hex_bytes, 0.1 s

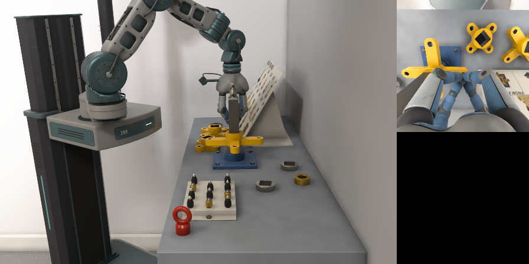R 101 359 1325, 0 100 0, 75 0 66, 10, tips 0 -14 156, 14 0 157, 0 15 157, -15 0 157. Base. Camera 482, -1 29 96, 100 4 0

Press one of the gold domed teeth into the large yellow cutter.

800803805800800800FFF800800800800800800800800800800800800800800800
